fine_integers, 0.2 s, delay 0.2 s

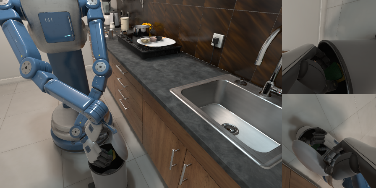R 701 127 589, -50 58 -64, -6 -76 -64, 6, tips 21 61 176, 30 91 177, 5 85 177, -18 84 173, -39 88 155. L 684 95 329, 2 70 -72, -98 17 13, 47, tips 22 -30 178, 30 -99 179, 5 -98 178, -18 -93 173, -39 -94 155. Camera 1396 16 1280, -76 36 -54, 43 90 0
70088,12706,58878,-23560,-1602,6605,623,2140,6066,17556,2985,9122,17737,542,8516,17735,-1766,8419,17302,-3942,8752,15541,68422,9511,32867,-15723,19796,7844,4715,2161,-2999,17760,2993,-9875,17868,523,-9813,17841,-1818,-9310,17323,-3942,-9389,15535

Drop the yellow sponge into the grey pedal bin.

70075,12729,58876,-23551,-1597,6613,0,2142,6376,17482,2978,8904,17709,582,8412,17692,-1769,8412,17304,-3933,8817,15537,69109,10796,30753,-15847,19711,7550,7714,2086,-1625,17732,2998,-11731,17842,617,-11680,17814,-1730,-11088,17350,-3852,-11589,15479
